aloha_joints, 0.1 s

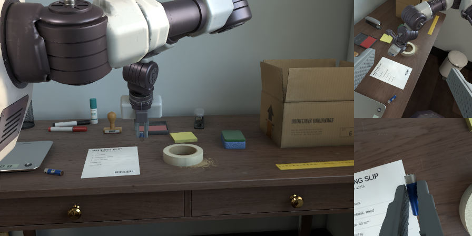R joints 109 53 -124 117 -55 -19 -32, 536 -294 48, 42 2 -91, 2 -100 -1, 13. L joints 119 41 -47 138 -62 19 -36, 326 -14 463, 28 -82 -50, -96 -27 -8, 104. Torso joints 609. Camera -460 -310 379, 96 -9 -27, -9 -100 0
[2.082, 0.723, -0.816, 2.408, -1.083, 0.328, -0.632, 1.00, 1.902, 0.922, -2.160, 2.038, -0.962, -0.332, -0.565, 0.13, 0.609]

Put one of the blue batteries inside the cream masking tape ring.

[2.081, 0.723, -0.816, 2.411, -1.083, 0.325, -0.630, 1.00, 1.900, 1.059, -2.141, 2.093, -1.037, -0.382, -0.501, 0.09, 0.610]
